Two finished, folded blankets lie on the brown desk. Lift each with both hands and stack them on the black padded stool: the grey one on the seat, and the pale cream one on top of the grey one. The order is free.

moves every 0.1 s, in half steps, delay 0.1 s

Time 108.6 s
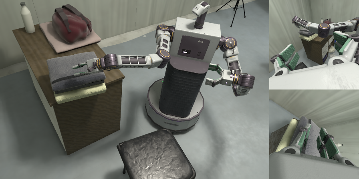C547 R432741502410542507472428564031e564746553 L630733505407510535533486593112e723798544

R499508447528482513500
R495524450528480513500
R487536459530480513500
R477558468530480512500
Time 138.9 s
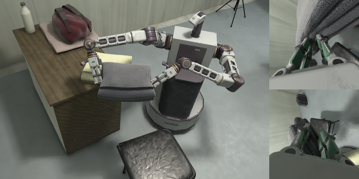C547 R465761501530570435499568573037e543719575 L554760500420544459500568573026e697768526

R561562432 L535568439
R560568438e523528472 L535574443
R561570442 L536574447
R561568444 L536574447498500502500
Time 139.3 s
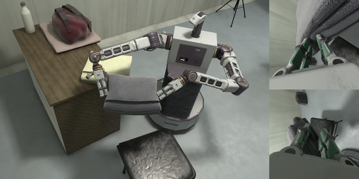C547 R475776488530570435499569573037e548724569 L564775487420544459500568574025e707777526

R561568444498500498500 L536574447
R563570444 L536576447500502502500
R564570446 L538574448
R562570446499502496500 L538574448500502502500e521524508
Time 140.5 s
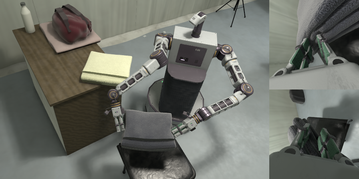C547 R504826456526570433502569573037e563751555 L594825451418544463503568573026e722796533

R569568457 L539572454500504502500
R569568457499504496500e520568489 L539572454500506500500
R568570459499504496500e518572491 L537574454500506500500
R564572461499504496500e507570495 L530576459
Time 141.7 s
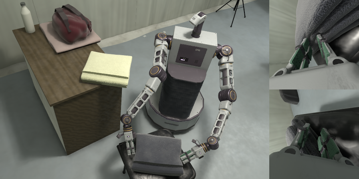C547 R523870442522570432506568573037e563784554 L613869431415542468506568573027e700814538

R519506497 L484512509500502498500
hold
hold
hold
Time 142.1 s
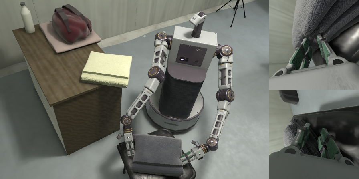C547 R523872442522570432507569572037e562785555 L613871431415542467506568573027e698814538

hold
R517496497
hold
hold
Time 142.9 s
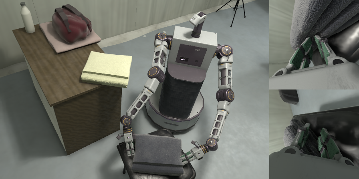C547 R523872442522570432507569572037e562785555 L613872431416543468506567574023e698814538

hold
L484494509
hold
hold
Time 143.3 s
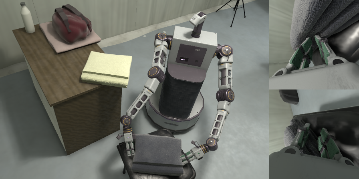C547 R523872442522569432507569572037e562785555 L613872431416543468507568573023e698814538

hold
hold
hold
hold
hold
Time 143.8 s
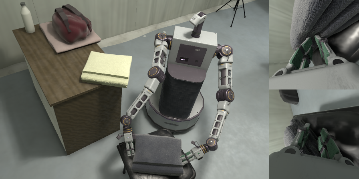C547 R523872442522570432507569572037e562785555 L613872431416543468507568573023e698814538

hold
hold
hold
hold
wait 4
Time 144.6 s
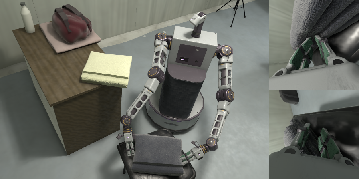C547 R523872442522570432507569572037e562785555 L613872431416543468507568573023e698814538

hold
hold
hold
hold
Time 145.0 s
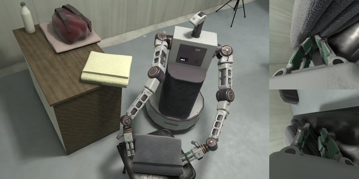C547 R523872442522569432507569572037e562785555 L613872431416543468507568573023e698814538

hold
hold
hold
hold
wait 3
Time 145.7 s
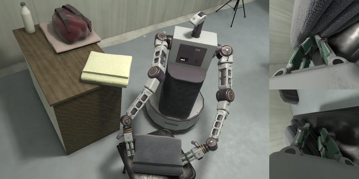C547 R523872442522570432507569572037e562785555 L613872431416543468507568573023e698814538

hold
hold
hold
hold
hold
R517496497
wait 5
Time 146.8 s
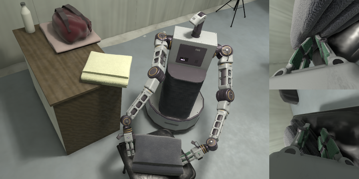C547 R523872442522570432507569572037e562785555 L613872431416543468507568573023e698814538

hold
hold
hold
hold
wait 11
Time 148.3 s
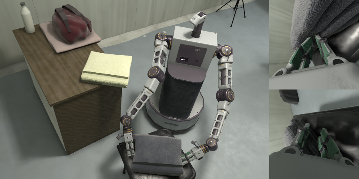C547 R523872442522570432507569572037e562785555 L613872431416543468507568573023e698814538

hold
hold
hold
hold
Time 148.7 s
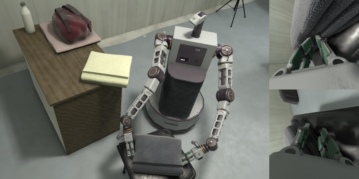C547 R523872442522570432507569572037e562785555 L613872431416543468507568573023e698814538

hold
hold
hold
hold
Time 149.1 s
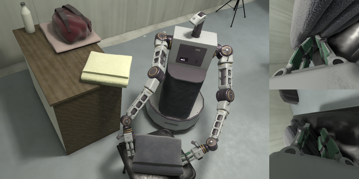C547 R523872442522569432507569572037e562785555 L613872431416543468507568573023e698814538

hold
hold
hold
hold
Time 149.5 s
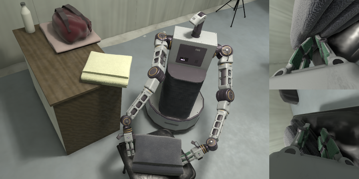C547 R523872442522569432507569572037e562785555 L613872431416543468507568573022e698814538

hold
hold
hold
hold
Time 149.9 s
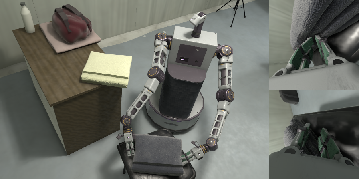C547 R523872442522569432507569572037e562785555 L613872431416543468507568573022e698814538

hold
hold
hold
hold
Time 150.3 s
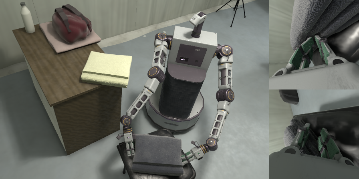C547 R523872442522569432507569572037e562785555 L613872431416543468507568573022e698814538

hold
hold
hold
hold
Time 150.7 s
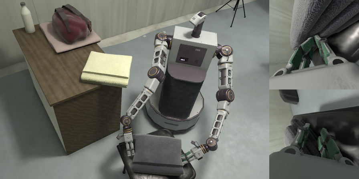C547 R523872442522569432507569572037e562785555 L613872431416543468507568573021e698814538

hold
hold
hold
hold
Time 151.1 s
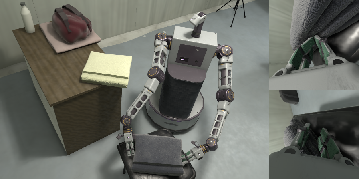C547 R523872442522569432507569572037e562785555 L613872431416543468507568573021e698814538

hold
hold
hold
hold
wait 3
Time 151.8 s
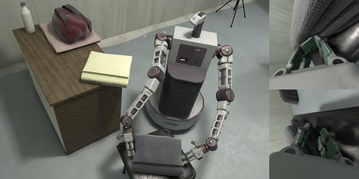C547 R523872442522569432507569572037e562785555 L613872431416543468507568573021e698814538

hold
hold
hold
hold
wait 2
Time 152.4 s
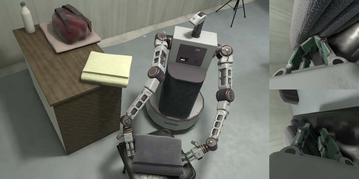C547 R523872442522569432507569572037e562785555 L613872431416543468507568573021e698814538

hold
hold
hold
hold
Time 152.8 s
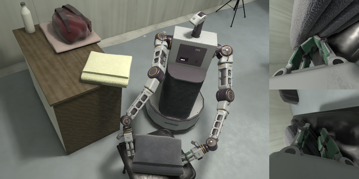C547 R523872442522569432507569572037e562785555 L613872431416543468507568573021e698814538

hold
hold
hold
hold
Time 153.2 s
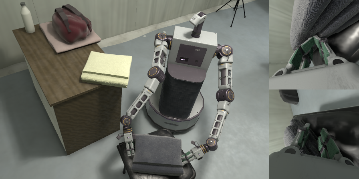C547 R523872442522569432507569572037e562785555 L613872431416543468507568573021e698814538

hold
hold
hold
hold
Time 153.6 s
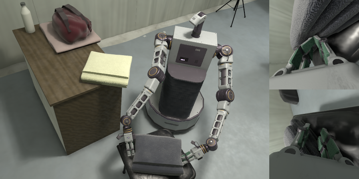C547 R523872442522569432507569572037e562785555 L613872431416543468507568573021e698814538

hold
hold
hold
hold
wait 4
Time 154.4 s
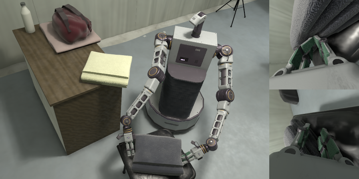C547 R523872442522569432507569572037e562785555 L613872431416543468507568573021e698814538

R513494498498498498507 L492492509498502502510
R508494499 L501490508498502502504
R504494501 L507490507
R500494500 L513492506
R494494501 L519492505
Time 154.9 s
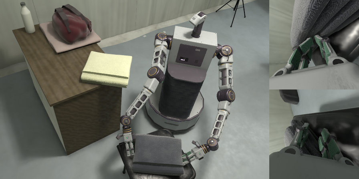C547 R522872442523569431507569572043e561786555 L615872431416543468507568573028e701815539

R487492502 L526492505
R485492503 L530492501
R483492505 L532494502
R481492507 L532494502
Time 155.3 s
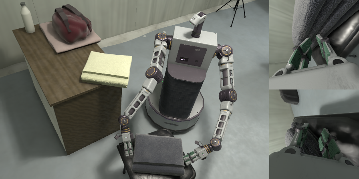C547 R519872442523569431507569572045e557787556 L621871431415543468507569572031e705815539

R482490507 L530492501
R491478505 L518478501
R498462502 L508464501
R500444502 L504446503
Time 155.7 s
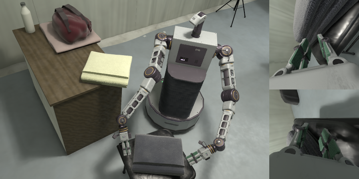C547 R516869442523569431507569572045e557785556 L626869430415543468507569572033e710815539

R499428504 L506430503
R495410503 L506414503
R497398504 L506402503
R495390507 L503394505
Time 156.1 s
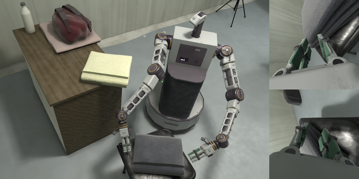C547 R515853442523569431507569572045e563772553 L626853431416543468507569572033e720810538

R494390513 L502394511
R491394527502500498500 L498394524
R489398541504500499482 L493398537500502500481
R486406558 L487406552
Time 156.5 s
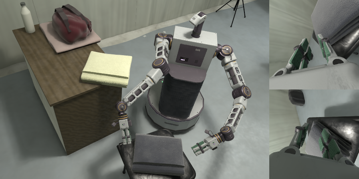C547 R513831446523569432508569572045e570757553 L626832434416543468507569572033e730802538

R483414570504498499500 L483414564
R482420576504498499500 L479422571
R480422578504500499500 L476424575
R480424578506500499500 L476426575500502502500
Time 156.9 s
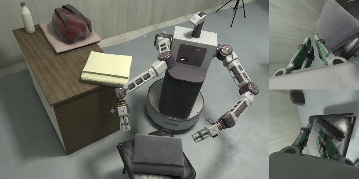C547 R510813461523571433507567574027e577744556 L623814447416543468507569572014e741794540

R480424580506498499500 L478426577
R482424580506498499500e505452517 L478426575
R482424580 L476426575
R480422580504500499500 L476424577
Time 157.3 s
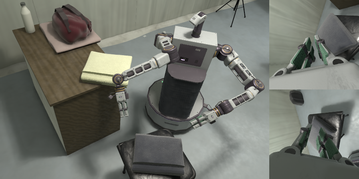C547 R506797478523573436508565576027e581733560 L618799463415542468507569572014e747787541

R480422580507500497500 L478426577502502500500e512466500
R480422578 L476426575e507464497
R480424578504498499500 L476428575500502502500
R480424580506498499500 L476426577
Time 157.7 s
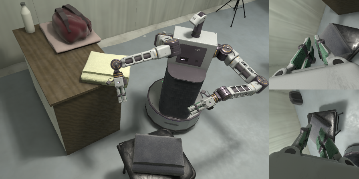C547 R501781494524574437509563577027e582724564 L613783479415542469507568573014e750780542

R480424580 L478426577500502500500
R480424580504500499500e488462524 L478426577
R478426579506500499500e479444539 L476426577500502500500
R473426581e470432552 L474428577
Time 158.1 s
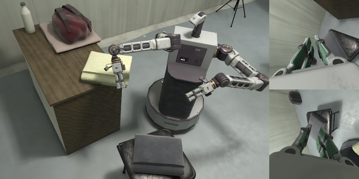C547 R497765511524576440509560579027e580715571 L608768495415542469508569572014e749773540

R467430583504498499500e464438553 L472432578500502502500
R461438584504498499500e460458540 L465436581
R455444583504500499500e458472529 L461440580500502500500
R446454584504500499500e451480524 L457446580
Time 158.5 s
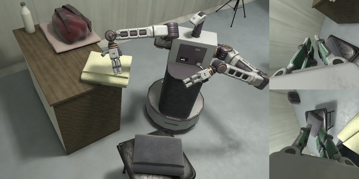C547 R490751529525578442509558581027e573704581 L602754511414541470508569572014e743766537

R441462583504500499500e441484524 L451454583500502500500
R433474581 L443466583
R427484578504500501500e426484538 L437474582
R420494573e419482546 L431486577
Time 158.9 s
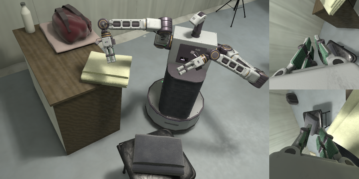C547 R476745546525579444510556583027e560700587 L591745528414542470508569572014e730758531

R417502568e413494541 L428498574500502502500
R413514564 L425512570
R415524558500502500500 L424522564
R414530552 L423528557e410488492
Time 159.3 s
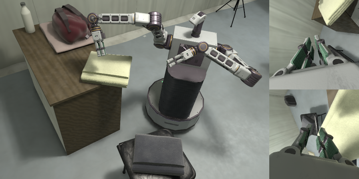C547 R457747560525580445510555583027e541701595 L574747544414541471509569572014e711754528

R414532550 L421536553e411492496
R414534550 L421540553
R414534550 L422542551
R414534548 L422542549
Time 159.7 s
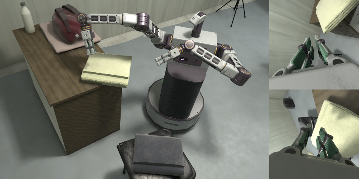C547 R438755571526580445510554583027e522709603 L556755555414541471509569572014e691753528

R415538546 L424546547500502500500
R419546544 L429556542
R428558542 L436566537
R448574531 L450578528
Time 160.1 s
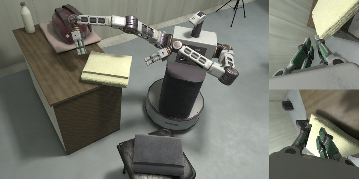C547 R419765581526580445510554584027e504724613 L540766565414542471509569572014e674757531

R470588521 L462588520
R494594509500502502500 L476592510e475544506
R509590504e497518483 L485588503
R514578500 L491578503
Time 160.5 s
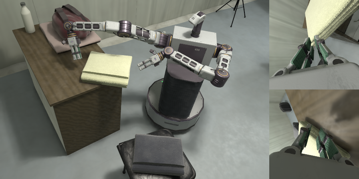C547 R414785585525580445510554583027e500731613 L532786568414541471509569572014e667766532

R512562500 L493562503
R510548502 L495548503
R508532501 L496534501
R506514501 L500514500
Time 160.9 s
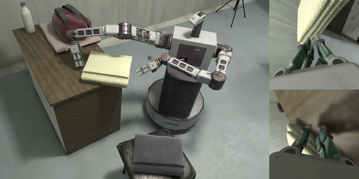C547 R415798584525580445510555583027e500733610 L530799569413541472509569572014e666772533

hold
R504496501 L504496501
hold
R504496503 L500498502
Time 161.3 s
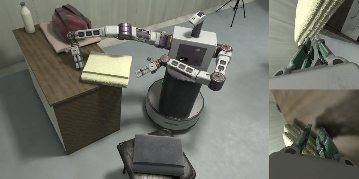C547 R416800584525580445510554583027e500733610 L530800569413541472509569572014e666773533

R512496500 L493496503
R520494500 L487496504
R527492497 L483496503
R529492497 L479496504
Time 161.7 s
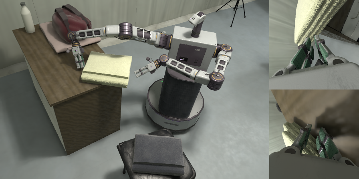C547 R419799584525580445510554583027e503730608 L527800569413541471509569572014e663773534

R533494496 L477496506
R535496496 L475496504
R537496496 L475496506
R537494496 L475496506
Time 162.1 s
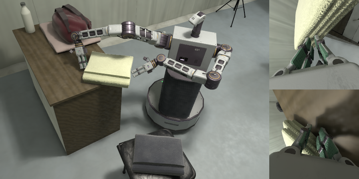C547 R425799583524580445510555583027e508725604 L521800570414541472509569572014e659773536

R537494496 L475496506
R535496496 L477496504
R531496495 L479498504
R527496497 L481496505
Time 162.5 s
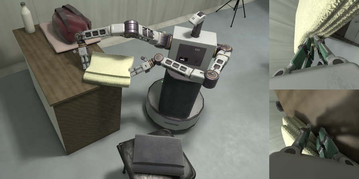C547 R431799583523580445510554583026e512721601 L517800570413541472509569572013e655773538

R519490497 L487492504
R514484499 L491484503
R513476498 L493476503
R513466496 L493466503e489480506
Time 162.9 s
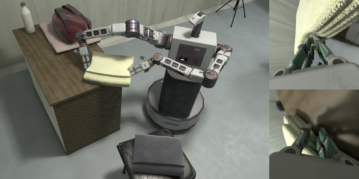C547 R432797583523580445510554583026e514719601 L516797570414541471509569572012e655772538

R513456496 L493456505e489476506
R513448496e502494500 L493448505e489474506
R511442498e505490507 L493444505
R511440498 L493440505
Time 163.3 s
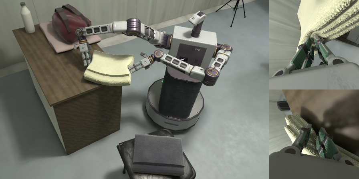C547 R432788582523580445510554583027e516716601 L516789570414542471510569572013e654766539

R511438498 L493436505
R511440498 L495440505499500504500
R511448498 L495446503
R511456498 L495456503
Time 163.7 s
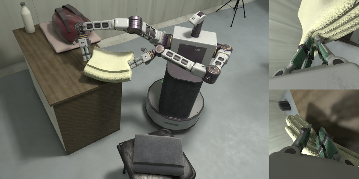C547 R432777582523580445510554584027e518713602 L516777570414542471509569572013e654761539

R511466498 L493464503
R509474497 L493474505500500502500
R509482497 L495484503
L495490503
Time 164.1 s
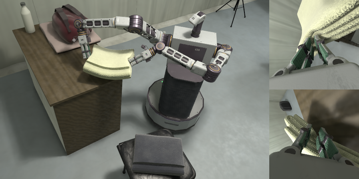C547 R432772582523580445510554584026e518712603 L516773570414542471510569571014e654759539

hold
hold
hold
hold
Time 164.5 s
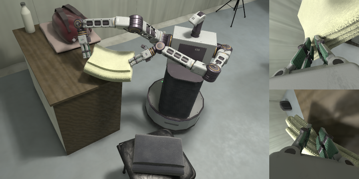C547 R432772582523580445510554583027e519712603 L516773570414542471510569571014e654759540

hold
hold
hold
hold
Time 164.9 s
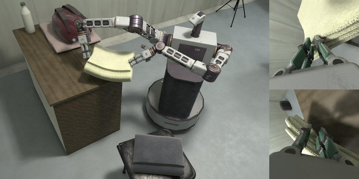C547 R432772582523580445510554583027e519712603 L516773570414542471510569571014e654759540

hold
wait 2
R508496499
R506502501 L495500503
R504512501 L493510503
